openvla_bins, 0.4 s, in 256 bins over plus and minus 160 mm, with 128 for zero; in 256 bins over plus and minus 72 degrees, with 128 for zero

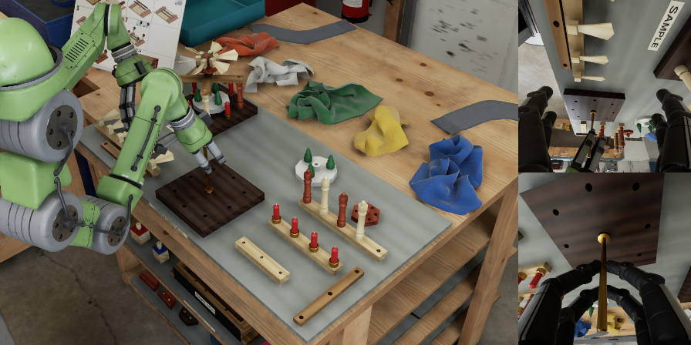R -109 -24 1437, 36 59 72, -47 -55 69, 1, tips 19 -10 145, 18 7 146, -18 5 145, -18 -5 145. L -269 -151 1557, 39 87 29, 67 -49 56, 126, tips 18 74 147, 18 -74 147, -18 -74 147, -18 74 147. Base. Camera 1885, -2 -77 -64

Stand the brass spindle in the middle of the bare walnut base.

128 130 130 128 128 128 0 128 128 128 128 128 128 128 128 128 128 128 128 128 128 128 128 128 128 255 128 128 128 128 128 128 128 128 128 128 128 128 128 128 128
